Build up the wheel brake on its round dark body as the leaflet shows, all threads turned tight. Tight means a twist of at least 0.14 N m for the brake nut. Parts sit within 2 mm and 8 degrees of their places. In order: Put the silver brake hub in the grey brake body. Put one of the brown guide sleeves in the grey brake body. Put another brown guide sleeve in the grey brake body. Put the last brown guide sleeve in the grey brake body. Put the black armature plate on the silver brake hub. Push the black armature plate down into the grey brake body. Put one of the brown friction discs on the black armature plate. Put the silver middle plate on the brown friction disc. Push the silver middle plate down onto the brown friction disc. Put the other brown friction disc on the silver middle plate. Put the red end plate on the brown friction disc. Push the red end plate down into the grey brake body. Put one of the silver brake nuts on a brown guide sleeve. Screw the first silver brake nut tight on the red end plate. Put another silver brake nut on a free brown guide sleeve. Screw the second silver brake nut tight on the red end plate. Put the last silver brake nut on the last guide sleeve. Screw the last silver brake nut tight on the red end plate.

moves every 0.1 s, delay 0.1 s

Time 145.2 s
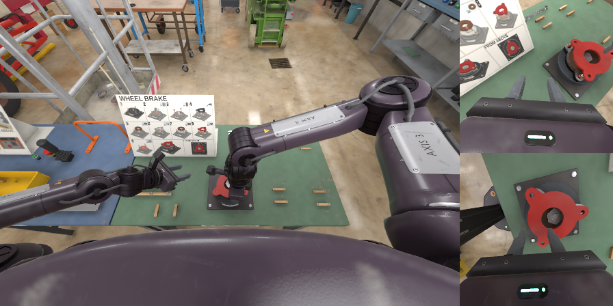C557 R502649299493600503516498599045e572553309 L453647319546574549572502430046e367559243 E500557

R521501497502516507500 L528505477490508512500
R520502497502515507500 L527505477490508512500
R519503498501513507500 L526505476489508511500
R517502498501512506500 L526504476490508511500
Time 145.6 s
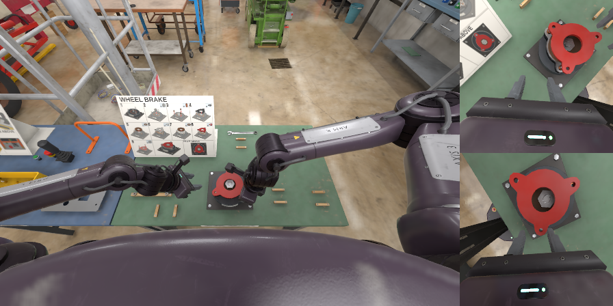C557 R512651299483598509540499591045e592556300 L466650308535589529561502421046e373571259 E500557

R513501498501509505500 L525504478491508511500
R509501498501506503500 L522503480491507510500
L517502485493505509500
R501500499500501500500 L512501488495504506500e525504529
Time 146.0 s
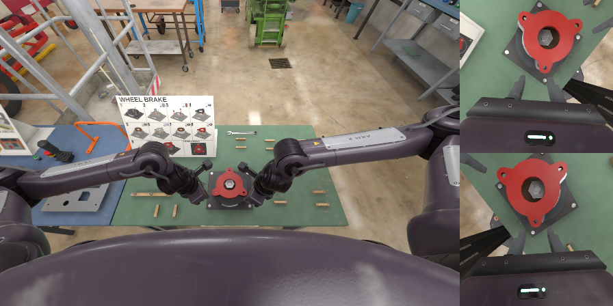C557 R515652298479597512549500587045e599557295 L474651301525595516552501415046e382578273 E500557

L506501493497502503500e514498518
hold
hold
hold
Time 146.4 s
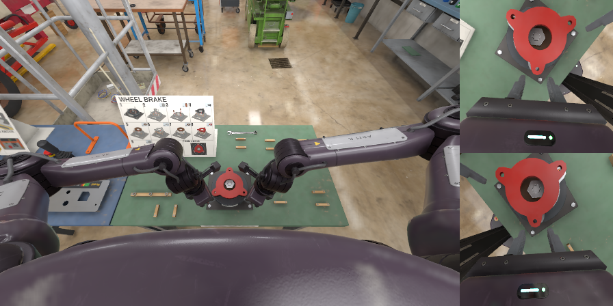C557 R515652298479597512550500587045e599557294 L476652298521597512550500414046e389579281 E500557

R494504502 L506504501
R488508505 L511509505
R488511506 L510512505
R492510505 L507511503
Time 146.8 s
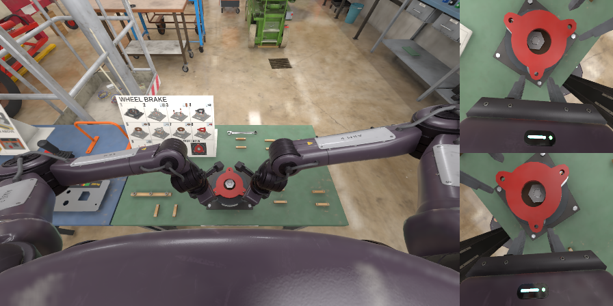C557 R511655300479597512550500587045e595559297 L480655300521597512550500414046e392582283 E500557

R496506501 L504506500
L501501499500500500500
hold
R500499499501500500460 L500499499500500500460
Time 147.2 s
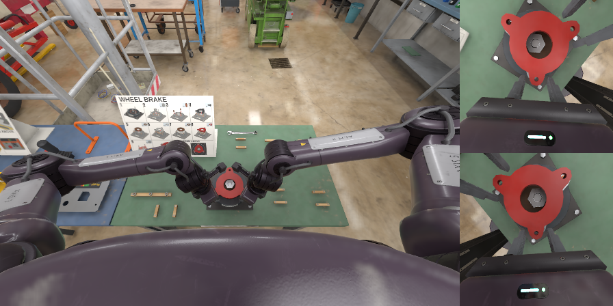C557 R510657301479597512550500587045e594560298 L481657301521597512550500414046e393582283 E500557

R500499499500500500460 L500499499500500500460
R500500499500500500460 L500499499500500500460
R500500500500500500460
R500500499500500500468 L500500499
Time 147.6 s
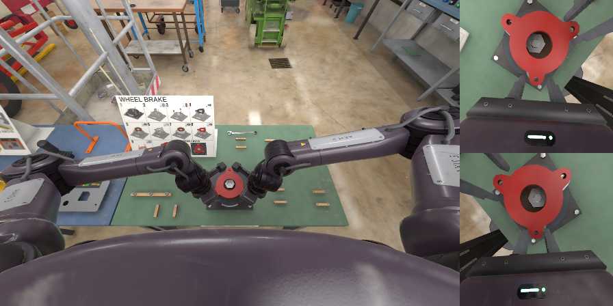C557 R510657301479597512550500587031e594560298 L481657301521597512550500414042e393582283 E500557

L500500499500500500465
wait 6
R500498500 L500498500
R500496501 L501497501
R501496504 L501496504
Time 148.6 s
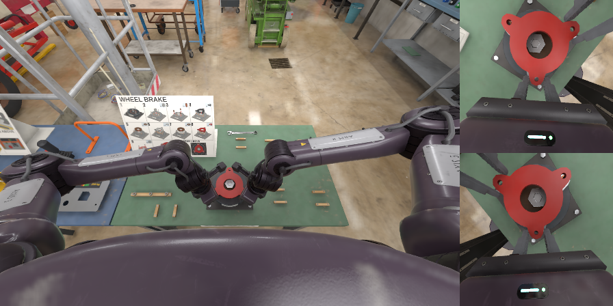C557 R510656301479597512550500587031e594560298 L480656301521597512550499414031e393582284 E500557

R501497506 L501496506
R500499504 L501498504
R500500501 L501501501
R500502499 L501503499
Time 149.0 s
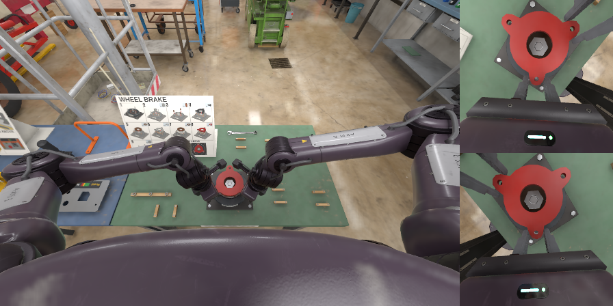C557 R511656303479597512550500587031e594560297 L481656303521597512550499414031e393582284 E500557

R499505498 L500504499
L500503499
R500501499
hold
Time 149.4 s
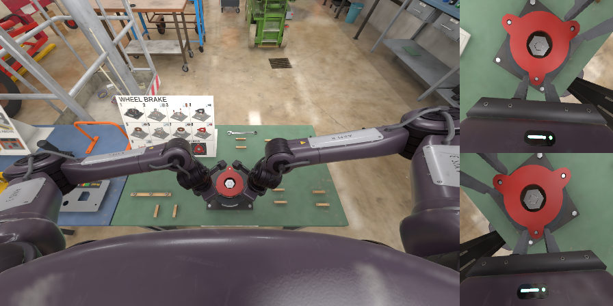C557 R511658303479597512550500587031e594561298 L481658303521597511550499414030e393583284 E500557

hold
R500505499 L501505499
R499510499 L501510499
R499507499 L500507499
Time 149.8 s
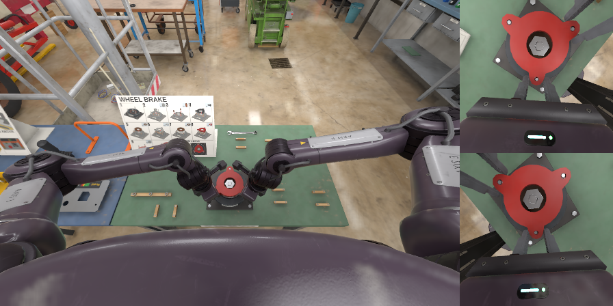C557 R511659303479597512550500587031e594561297 L481659303521597512550499414030e393583284 E500557

R499501499 L501501499
hold
hold
R499500499500500501515 L501500498500500500516
hold
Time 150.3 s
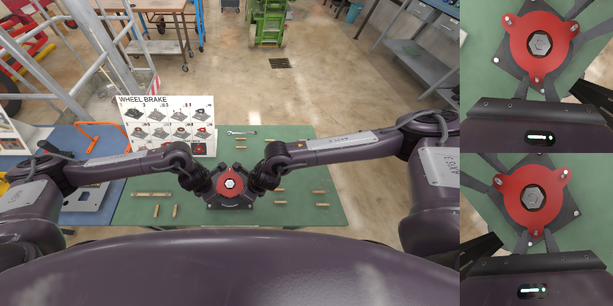C557 R511661303479597512550500587031e593563298 L481661303521597512550500414030e393584283 E500557

hold
hold
L500500499
hold
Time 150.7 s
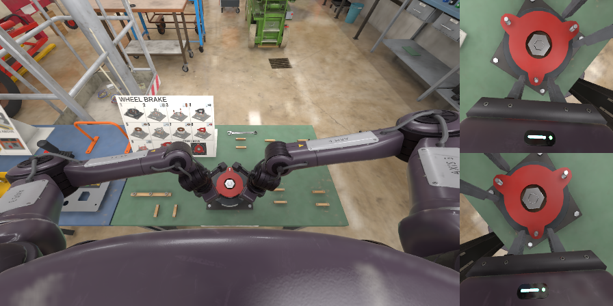C557 R510661303479597512550500587046e594563297 L481661303521597512550500414046e394584283 E500557

hold
hold
R505489498501500500500 L495490497500497500500
R511480498502501501500 L488481496498491499497
R518479504505504505500e531487478 L476483496495475499500
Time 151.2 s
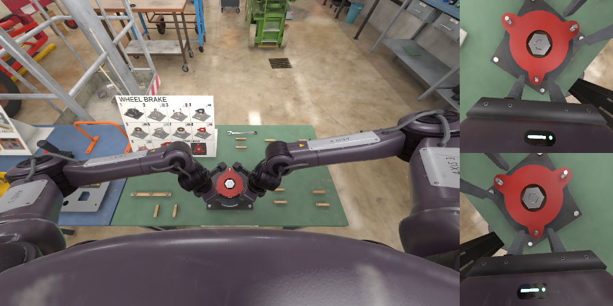C557 R511659303479597512550500587046e595562297 L480660302521597512552499414046e393583283 E500557

R525484511507506509500e543490462 L465491497491459499500
R528488515509507511500e545493452 L459497499490451498500
R528492517510507511500 L457501501490448498500
R527493519510508511500 L454504502490447499496
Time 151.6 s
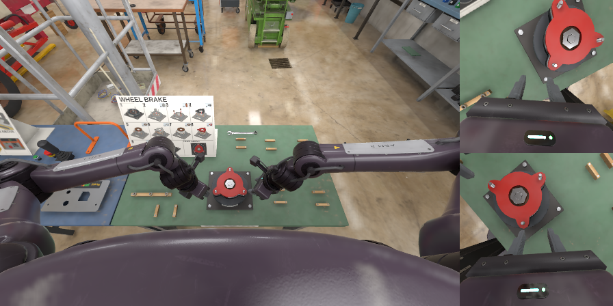C557 R521652308469592524557498582046e611557282 L466655302517598511588490454043e384579275 E500557

R527493519509508511500 L453505502491448500494
R527493518510508512500 L454505502492448500500
R528493519510508512500 L454504501492447500497
R528493518510508511500 L454504501493447500500
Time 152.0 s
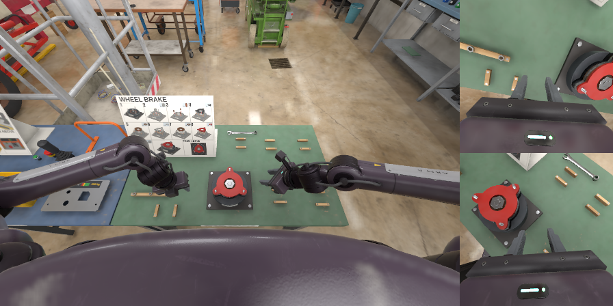C557 R533649317458581541567497575046e624557260 L446657303510599509593487533037e375573264 E500557

R527493517510507511500 L454505501494447501500
R525494516509507510500 L454505501494447501500
R522494515508506509500 L455506501495447501496
R517495511506505507500 L458507502496448502500
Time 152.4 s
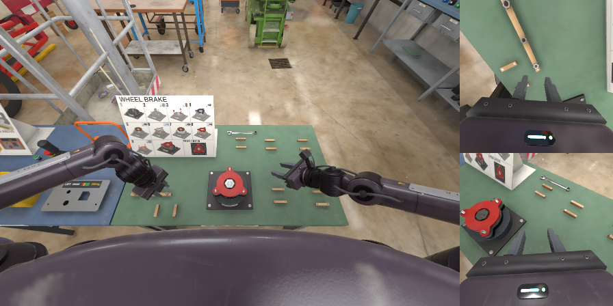C557 R545646325451567556575499566046e627555247 L426659304505600504539494592034e370567255 E500557

R513496507505504505500 L463508501496451502500
R506498503 L474509500497463501500e499495499
L484509499499478501500e500498500
L493505499500490501500e500501500
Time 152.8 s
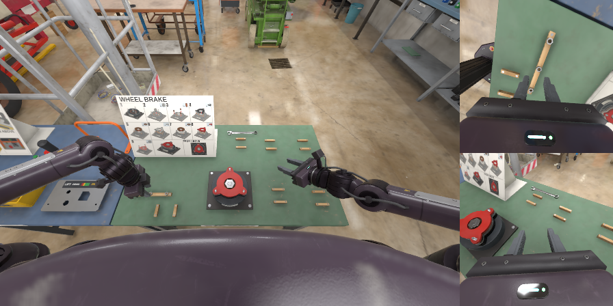C557 R551645329450559563579500562046e627555244 L410663305501600500471500596030e368564251 E500557

hold
R500499499
L500499499500500500500
L500500500500499500500
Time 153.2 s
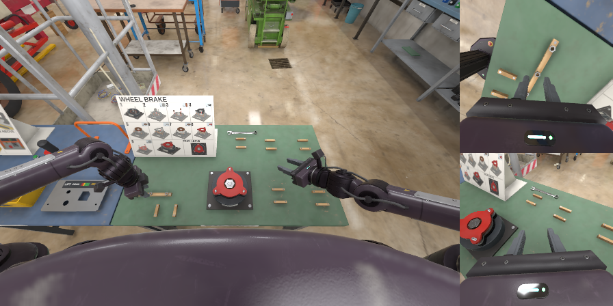C557 R551645329450559564579500562046e627555244 L408664305500600500462500592030e368564251 E500557

L500504500500496500500
L500508501500492500500
L500513500500491500500
L501516500500493500500
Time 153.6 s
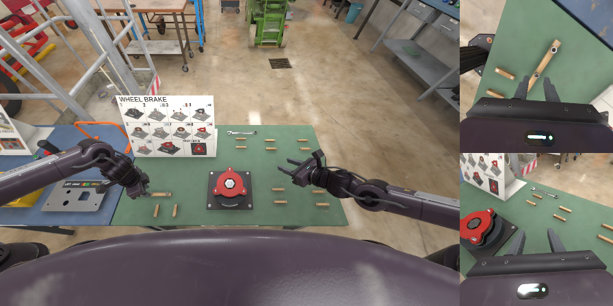C557 R551645329450559563579500562046e627555244 L408667305500600500454500589030e368565252 E500557

L501516500
L500513499501499500500
L500508499
hold
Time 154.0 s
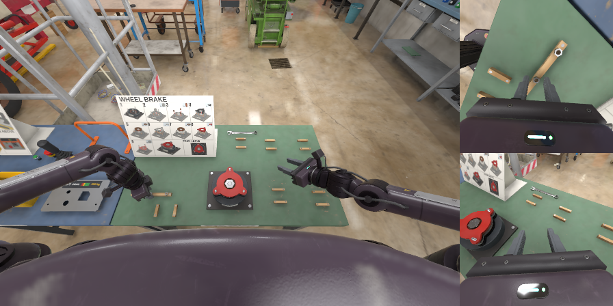C557 R551645329450559563579500562046e627555244 L408674305500600500450500587030e369568253 E500557

hold
L500499499500500500470
hold
hold
hold
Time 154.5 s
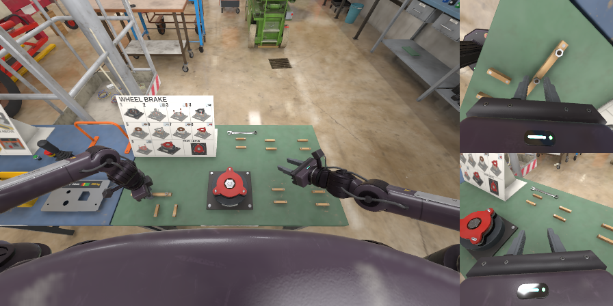C557 R551645329450559563579500562046e627555244 L408674305500600500450500587025e369569253 E500557

hold
hold
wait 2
L502489499
L507478499
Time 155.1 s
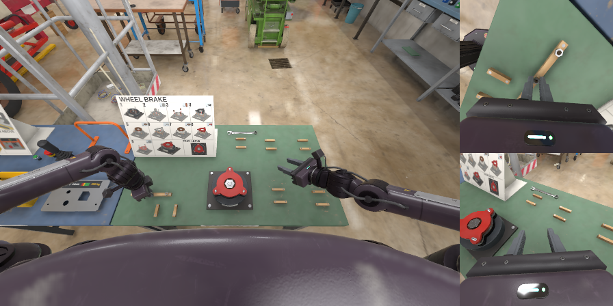C557 R551645329450559563579500562046e627555244 L408674305500600500450500587012e369569253 E500557

L520476498500501500500
L534481497500502500500
L543484498500503501500
L546487499500503501500
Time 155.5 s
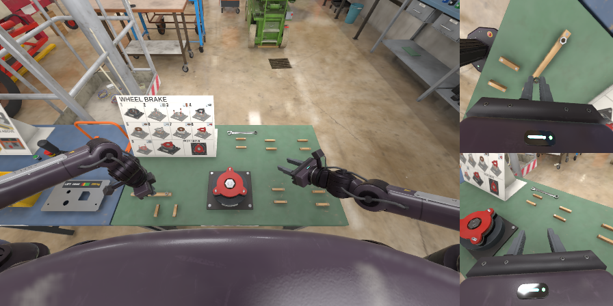C557 R551645329450559564579500562046e627555244 L419664305500600500452500588012e371570257 E500557

L547489499500503500500e517511533
L548489497499503499500e519502539
L548488498500503500500e523498543
L548488497500504500500e528495545
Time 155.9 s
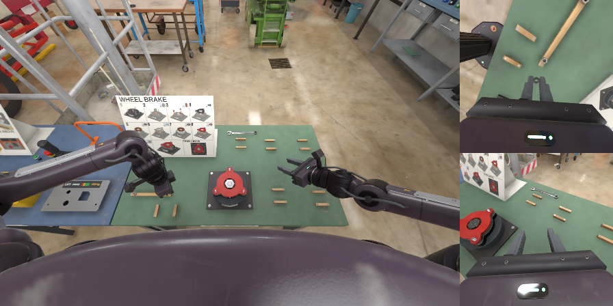C557 R551645329450559564579500562046e627555244 L438660305500600500455500589012e376573268 E500557

L548489497500503500500e531489546
L547489497500503500500e536486545
L547489498500503500500e540482543
L547490497499503500500e544479540
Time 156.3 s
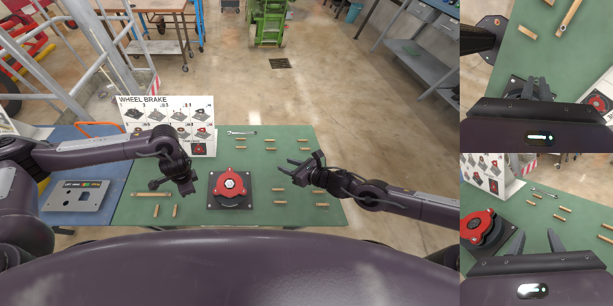C557 R551645329450559563579500562046e627555244 L459655304500600501460499592012e390569288 E500557

L543493497499503499500e543479532
L536496498500503499500e539481524
L525501498e530485516
L514505498e520491509
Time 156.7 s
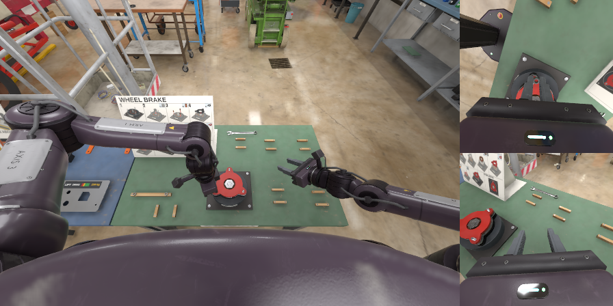C557 R550645329450559563579500562046e627555243 L477652304500600500464500593012e408560302 E500557

L505504499e510495504
hold
hold
hold
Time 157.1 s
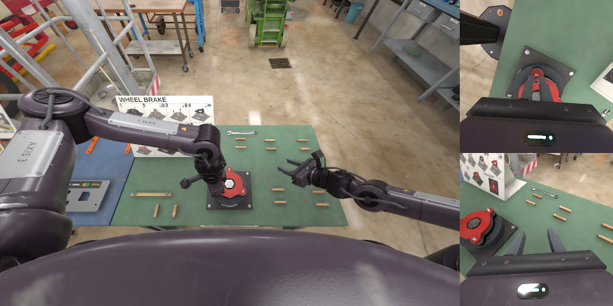C557 R550645329450559563579500562046e627555244 L481654304500600500464500593012e413557305 E500557

L499501499
L498503498
L498505498
L498506499
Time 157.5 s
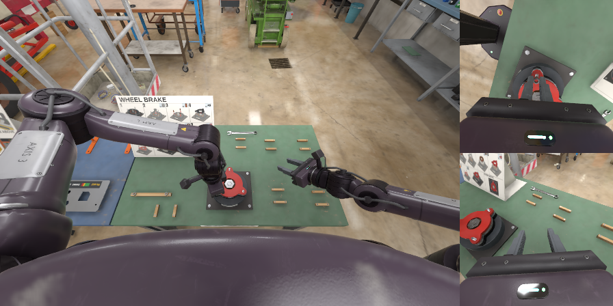C557 R550645329450559563579500562046e627555244 L481655303500600500464500593012e413558305 E500557

L499506499
L499506499
hold
hold
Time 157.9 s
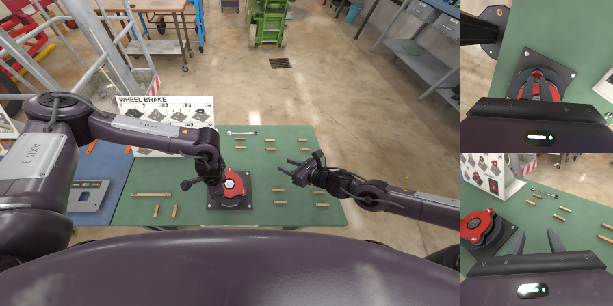C557 R550645329450559563579500562046e627555244 L481657304500600500464500593012e413559305 E500557

L500500498500500500500
hold
L500500498500504500500
L500500498500522500500
L500500498500541500500
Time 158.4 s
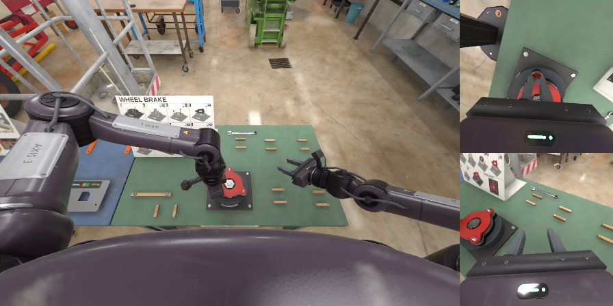C557 R551645329450559563579500562046e627555243 L481658304500600500471500596012e414559305 E500557

L500500498500550500500e506486504
L500500498500552500500
L500500498500552500500
L500500498500552500500
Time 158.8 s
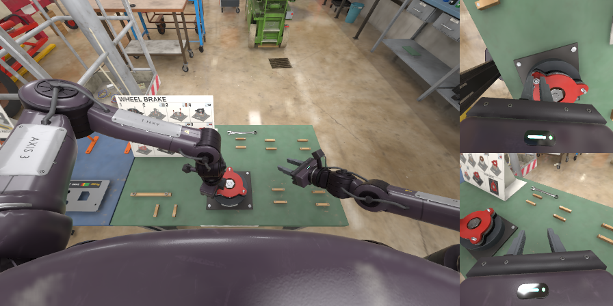C557 R551645329450559563579500562046e627555243 L481657304500600500552500586012e417553306 E500557

L500500498500552500500e508486503
L500500498499552499500
L500500498499553500500
L499500498500553500500e510484502
